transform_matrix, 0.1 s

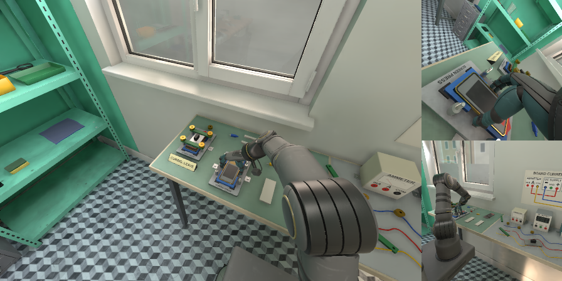R 405 296 26, 0 0 -100, 0 100 0, 67, tips 13 -1 105, 18 78 105, 3 79 106. Base. Head 26 45. Camera 12 195 593, 63 31 -71, 44 -90 0
matrix: -1.000 0.004 -0.001 0.405 0.004 1.000 0.002 0.296 0.001 0.002 -1.000 0.026; gripper: 0.067; thumb: 0.013 -0.001 0.105; index: 0.018 0.078 0.105; middle: 0.003 0.079 0.106
base: 0.000 0.000 0.000
head: 0.459 0.794

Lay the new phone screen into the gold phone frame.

matrix: -1.000 0.004 -0.001 0.405 0.004 1.000 0.001 0.296 0.001 0.001 -1.000 0.034; gripper: 0.066; thumb: 0.013 0.000 0.105; index: 0.018 0.079 0.105; middle: 0.003 0.079 0.105
head: 0.457 0.794
